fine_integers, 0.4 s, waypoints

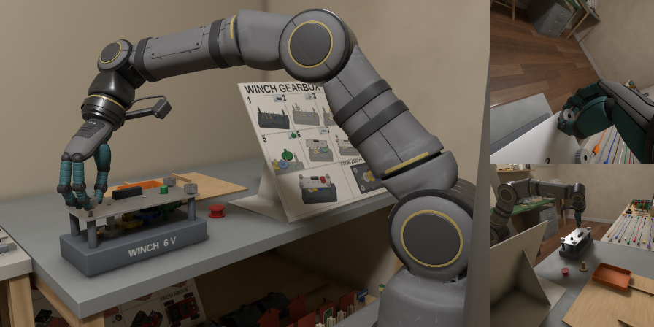R 447 267 111, 0 0 -100, -39 92 0, 15, tips 13 25 104, 20 52 105, 5 54 105. Base. Camera -160 508 290, 73 -65 -20, -67 -75 -1
44694,26696,11067,-6211,30756,-22,1521,1336,2510,10418,2047,5219,10488,534,5362,10472,0,0,0

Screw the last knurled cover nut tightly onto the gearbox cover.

44682,26700,10498,-6216,30752,-21,7,1536,3726,10085,1906,4483,10248,506,4903,10272,-5,5,0
